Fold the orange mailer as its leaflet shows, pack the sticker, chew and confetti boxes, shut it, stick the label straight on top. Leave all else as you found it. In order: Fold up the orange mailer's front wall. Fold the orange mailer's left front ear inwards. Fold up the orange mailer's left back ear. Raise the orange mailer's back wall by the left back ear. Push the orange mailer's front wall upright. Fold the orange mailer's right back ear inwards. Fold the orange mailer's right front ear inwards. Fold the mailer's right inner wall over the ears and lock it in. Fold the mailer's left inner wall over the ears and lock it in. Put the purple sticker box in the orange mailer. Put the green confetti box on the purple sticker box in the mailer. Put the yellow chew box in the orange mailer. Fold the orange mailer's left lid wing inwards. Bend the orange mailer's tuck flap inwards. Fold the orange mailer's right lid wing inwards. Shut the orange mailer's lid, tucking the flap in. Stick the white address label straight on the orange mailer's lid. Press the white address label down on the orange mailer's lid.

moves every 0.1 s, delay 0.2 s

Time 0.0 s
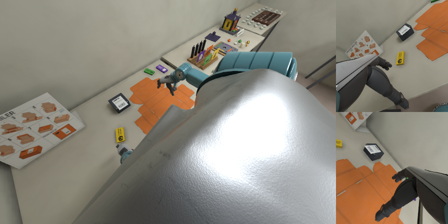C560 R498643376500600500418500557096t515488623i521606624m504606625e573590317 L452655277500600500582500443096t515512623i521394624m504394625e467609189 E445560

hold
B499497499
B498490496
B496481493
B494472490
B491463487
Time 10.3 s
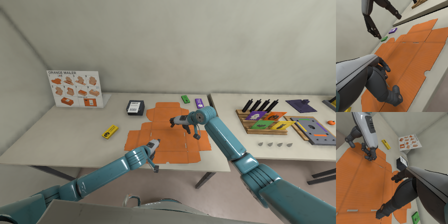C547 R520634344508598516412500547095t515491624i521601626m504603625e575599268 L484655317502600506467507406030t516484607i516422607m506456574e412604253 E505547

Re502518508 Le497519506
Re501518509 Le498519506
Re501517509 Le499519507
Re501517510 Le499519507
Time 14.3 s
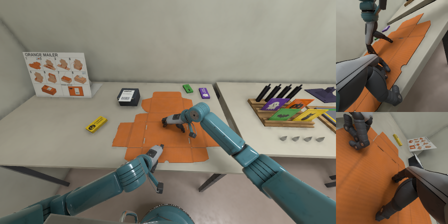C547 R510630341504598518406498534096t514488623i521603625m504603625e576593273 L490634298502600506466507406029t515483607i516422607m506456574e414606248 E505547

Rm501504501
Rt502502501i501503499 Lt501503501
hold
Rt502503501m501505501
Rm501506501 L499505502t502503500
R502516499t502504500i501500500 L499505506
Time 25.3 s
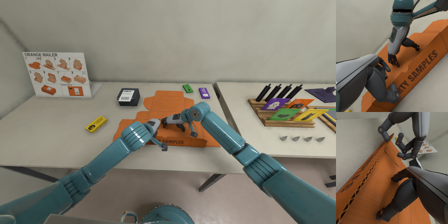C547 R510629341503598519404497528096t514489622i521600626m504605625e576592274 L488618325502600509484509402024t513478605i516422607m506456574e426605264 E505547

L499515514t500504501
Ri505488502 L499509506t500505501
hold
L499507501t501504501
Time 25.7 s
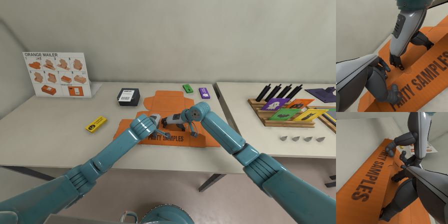C547 R510629341503598519404497528096t514489622i522600626m504605625e576592274 L488623335501600509491509401026t515480605i516422607m506456574e428603268 E505547

L499501492t501504501
L498491478t501504501
Ri505487503 L498483467t501503500
L498483459500501500500
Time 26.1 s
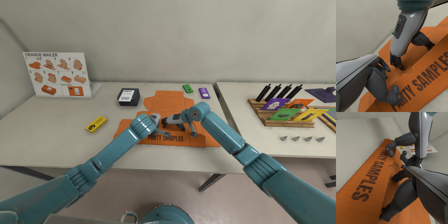C547 R510629341503598519404497528096t514489622i522600626m504605625e576592274 L487622334500600508491508401030t515484607i516422607m506456574e428603268 E505547

Ri504488502 L496486464500505500500
L492487477500510500500t500499499
L488485488499514500500
L485484492499516500500t500499500e471489504
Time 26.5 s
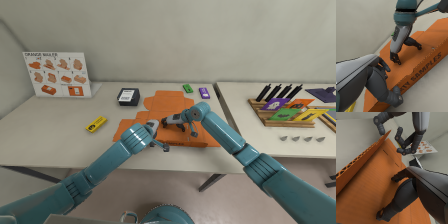C547 R510629341503598519404497528096t514489622i521600626m504605625e576592274 L486615319501600509488509401032t516486608i516422607m506456574e426606262 E505547

L489488495500513500500e476490503
L495495498
L499500500499502500500
hold
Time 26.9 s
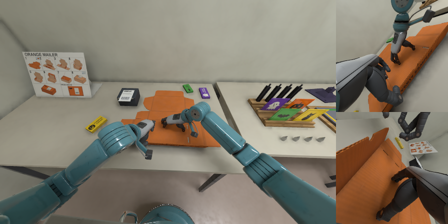C547 R510629341503598519404497528096t514489622i521600626m504605625e577592274 L481609314503600509469510406031t516485607i516422607m506456574e415602263 E505547

hold
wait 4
Ri503488503
hold
Ri503488502
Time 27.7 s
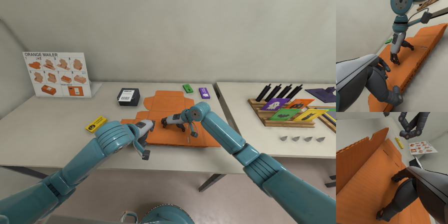C547 R510629341503598519404497528096t514489622i521600626m504605625e577592274 L481609314503600508467509406031t516485607i516422607m506456574e415602263 E505547

Ri504489502
hold
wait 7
L487496510501511500500t499504505i499496506
L474491518502522500500t499508512i499490515
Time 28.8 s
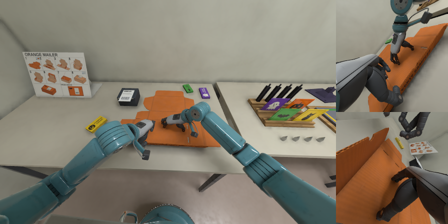C547 R510629341503598519404497528096t514489622i521600626m504605625e577592274 L481609314503600508467509406031t516485607i516422607m506456574e415602263 E505547

L468489520502525500500t499509513i500492513
L470490517501524500500
L469494511502525500500t499502503i500500501
L467499502502526500500
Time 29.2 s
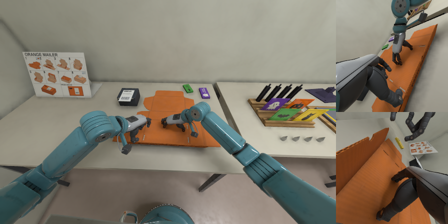C547 R510629341503598519404497528096t514490622i521600626m504605625e577592274 L472606319505599510445511417043t515493618i515412621m506456574e401594263 E505547

L465505490502527500500t501500500
L464511480502529500500t501500500e466468470
L463517471501529500500e470467466
L464521466501528500500t498500500e475468467
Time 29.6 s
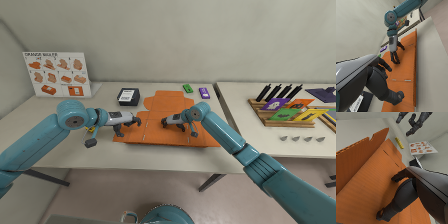C547 R510629341503598519404497528096t514490622i521600626m504605625e577592274 L458604320508599511418513445045t515494622i515412622m506456574e384580256 E505547

L472523474502522500500
L482525487501515500500
L492529505499509500500
L500531520498505500500
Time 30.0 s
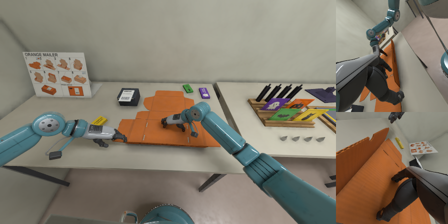C547 R510629341503598519404497528096t513490622i521600626m504605625e577592274 L445611308512599510404514477045t515494622i515412622m506456574e373567243 E505547

L507517536497503500500
L513499544495504500500
L524490542493505501500i500499501
L534491534492505501500
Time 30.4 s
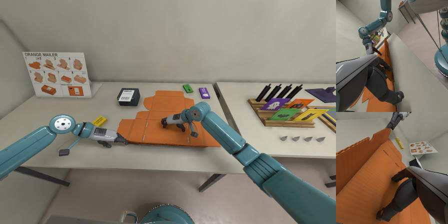C547 R510629341503598519404497528096t513490622i521600626m504605625e577592274 L443622314514599507402514489045t514494622i515412622m506456574e380577249 E505547

L542497521492505503500
L546506509493505505500i500498500
L543513495493504506500
L536517484493504504500
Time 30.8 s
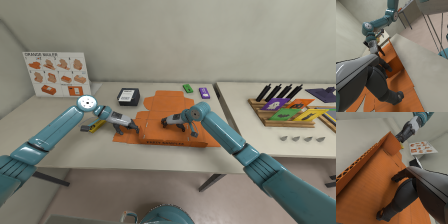C547 R510629341503598519404497528096t514490622i521600626m504605625e577592274 L456619327512599494401512496045t514494622i515413623m506456574e395583270 E505547

L524515480495503502500i500499499
L513512482497502501500
L505507490498501500500
L501503497i500499500
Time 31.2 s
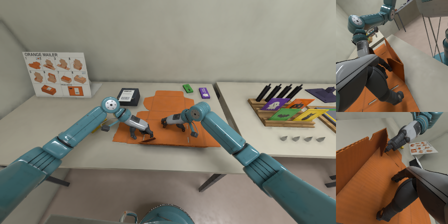C547 R510629341503598519404497528096t514490622i521600626m504605625e577592274 L471625321505599484400505501045t513494622i515412623m506456574e404587276 E505547

hold
L499500503
L495492519502499500500i501498500
L491481536505498500500i501498500
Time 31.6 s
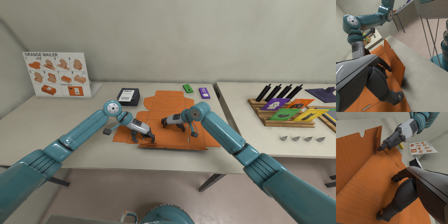C547 R510629341503598519404497528096t514490622i521600626m504605625e577592274 L473626319505598483400505502045t514494622i515412622m506456574e404588275 E505547

L489470542504498500500i500499500
L488465540502498500500t502499498i500502498
L488473537502498500500t502498501i500505500m500500499
L487487535502497500500t501492500i500510499m500500498
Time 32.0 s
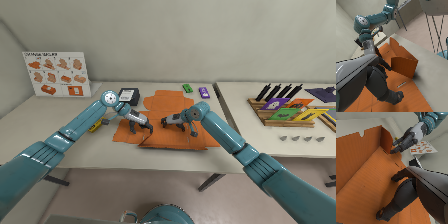C547 R510629341503598519404497528096t514490622i521600626m504605625e577592274 L469619330505599487400505500046t513494622i515410622m506456574e406584281 E505547

L486502540503495500500t500497495i500504494m500501500
L483513546505493500500t500496496i500501500m500500501
L482519549506492500500t501492498i501506500m500500498
L482521549506492500500t500501495i500502493m500499500
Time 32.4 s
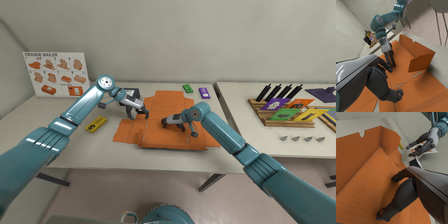C547 R510629341503598519404497528096t514490622i521600626m504605625e577592274 L464612346506599491400506495036t515489621i515419619m506457573e410577289 E505547

L485523540505494501500t500501492i500500492m500500501
L491525528504496501500t499502492i499497492
L496530515503497501500t500498493i500500494
L500533507t500496500i500505498m500500499
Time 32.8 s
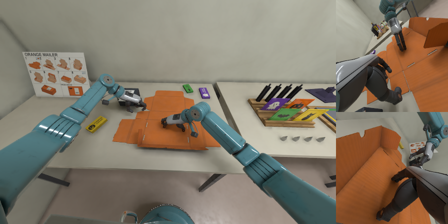C547 R510629341503598519404497528096t514490622i521600626m504605625e577592274 L457620365507600499401507485033t516487614i516421613m506456574e419571297 E505547

L501529503t501498498i501501498m500499500
L501520502i500500499m500499500
L500511501m500500501
L501505501500500500500
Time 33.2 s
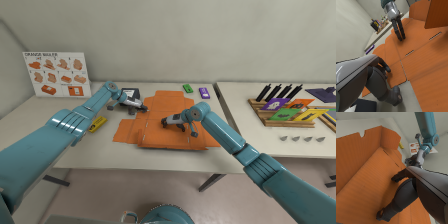C547 R510629341503598519404497528096t514490622i521600626m504605625e577592274 L456632369507600501402507483029t516484609i516423609m506456574e427570300 E505547

Lt500501500
hold
Lt499501500
L500505500
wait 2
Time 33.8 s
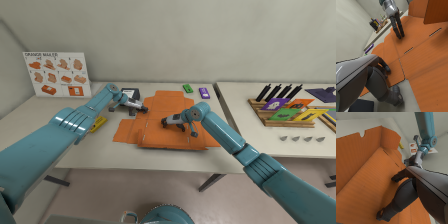C547 R510629341503598519404497528096t513490622i521600626m504605625e577592274 L456633370506600502402507483030t516484607i516422608m506456575e429569301 E505547

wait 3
R503520495 L500504501e498503500
Re501509498 L500503501e491511497
Re502513500 Le485520496
Re503517501 Le484524496
Re503518502 L499504500e485523497
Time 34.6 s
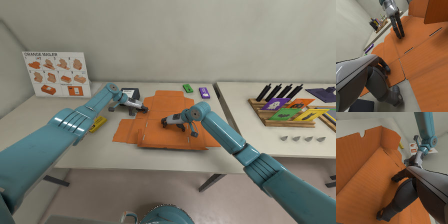C547 R510629341503598519404497528096t513490622i521600626m504605625e577593274 L456633370506600502402506483030t516484607i516422608m506456575e427570300 E505547

Re503517501 Le487520498
R503521495e502514500 L499505500t499501500e491515499
Re501510498 Le496509500
hold
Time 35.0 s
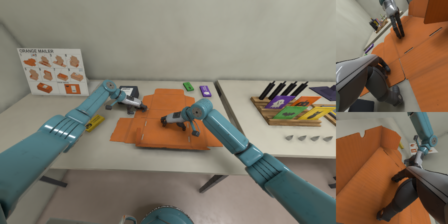C547 R509622338503598519404497528096t513490622i521600626m504605625e578591274 L456626367506600502402506483030t516484607i516422608m506456575e421573296 E505547

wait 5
Lt500502501
Ri505488502
hold
hold
